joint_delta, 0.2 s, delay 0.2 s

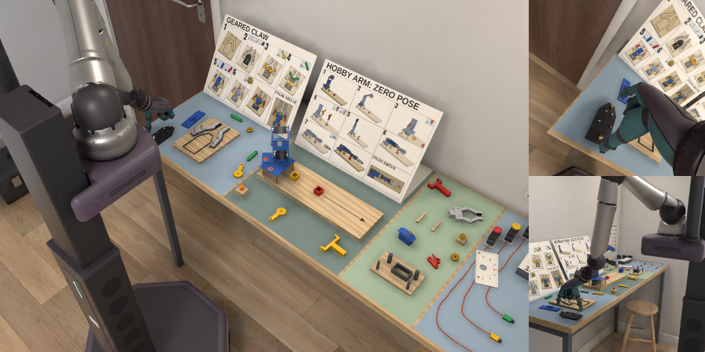R joints -61 69 -11 108 47 -27 7, 401 294 54, 0 0 -100, 100 6 0, 70, tips 15 -11 123, 15 104 124, 7 43 74, -10 40 66, -21 39 60. Torso joints 862. Base. Camera -392 -955 1248, 50 48 -72, 67 -74 -3

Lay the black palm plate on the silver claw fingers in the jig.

R511538512476484483512499t500500500m500500499r500500500l500500500 B500500500
